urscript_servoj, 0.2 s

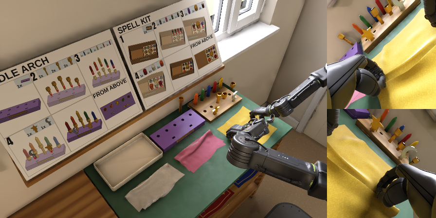R joints 95 32 -119 112 42 -64 99, 518 -89 10, 0 0 -100, 100 0 0, 5, tips 15 39 98, 17 52 103, 4 62 103, -11 64 102, -23 66 92. L joints 95 30 -119 111 43 -64 100, 519 76 10, 0 0 -100, -100 0 0, 0, tips 15 -44 95, 17 -53 102, 4 -58 103, -11 -64 102, -23 -65 92. Torso joints 647. Base. Camera 120 905 1091, 53 -45 -72, -65 -76 0
servoj([1.6618, 0.5632, -2.0766, 1.9539, 0.7374, -1.1152, 1.7272]) # right
rq_move(238) # right
set_thumb([0.015, 0.039, 0.098]) # right
set_index([0.017, 0.052, 0.103]) # right
set_middle([0.004, 0.062, 0.103]) # right
set_ring([-0.011, 0.064, 0.102]) # right
set_little([-0.023, 0.066, 0.092]) # right
servoj([1.6649, 0.5234, -2.0792, 1.9368, 0.7491, -1.1158, 1.7437]) # left
rq_move(255) # left
set_thumb([0.015, -0.044, 0.095]) # left
set_index([0.017, -0.053, 0.102]) # left
set_middle([0.004, -0.058, 0.103]) # left
set_ring([-0.011, -0.064, 0.102]) # left
set_little([-0.023, -0.065, 0.092]) # left
set_torso([0.647])
set_base([0.000, 0.000, 0.0000])

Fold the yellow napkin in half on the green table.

servoj([1.6620, 0.5630, -2.0766, 1.9502, 0.7420, -1.1115, 1.7230]) # right
rq_move(122) # right
set_thumb([0.012, 0.012, 0.104]) # right
set_index([0.017, 0.066, 0.106]) # right
set_middle([0.004, 0.068, 0.106]) # right
set_ring([-0.011, 0.067, 0.102]) # right
set_little([-0.023, 0.069, 0.091]) # right
servoj([1.6666, 0.5224, -2.0774, 1.9338, 0.7564, -1.1152, 1.7385]) # left
set_thumb([0.014, -0.041, 0.098]) # left
set_index([0.017, -0.046, 0.101]) # left
set_middle([0.004, -0.050, 0.102]) # left
set_ring([-0.011, -0.052, 0.102]) # left
set_little([-0.023, -0.054, 0.092]) # left
